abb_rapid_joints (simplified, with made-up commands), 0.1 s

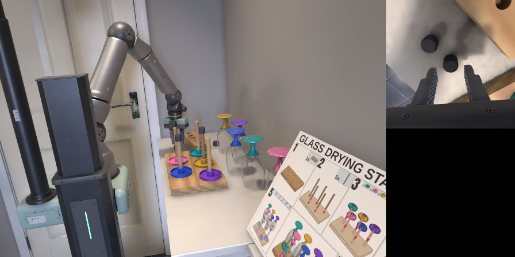R joints 42 28 -6 116 5 35 -20, 347 -334 54, 0 0 -100, -52 -85 0, 37. Torso joints 481. Base. Camera -923 -211 489, 95 -15 -28, -18 -98 -8
MoveAbsJ [42.1,28.4,-6.4,116.2,5.0,35.5,-20.3], v10, fine, tool0;
g_MoveTo 37.0;
Set_torso [481.2];
Set_base [0.0,0.0,0.0];

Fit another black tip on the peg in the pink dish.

MoveAbsJ [42.3,30.3,-6.1,116.5,5.3,33.4,-20.6], v80, fine, tool0;
